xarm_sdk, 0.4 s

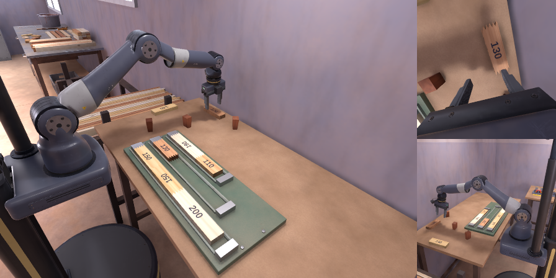R 729 51 89, 10 10 -99, 99 2 10, 68. Base. Camera 45 -805 590, 51 66 -54, 80 -60 2
arm.set_servo_cartesian([728.5, 51.0, 89.1, 174.0, -5.4, 91.5])
arm.set_gripper_position(524)
base.move(0.0, 0.0, 0.0)

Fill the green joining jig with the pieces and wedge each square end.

arm.set_servo_cartesian([772.2, 101.7, 88.0, 172.6, -4.7, 91.6])
base.move(0.0, 0.1, 0.0)
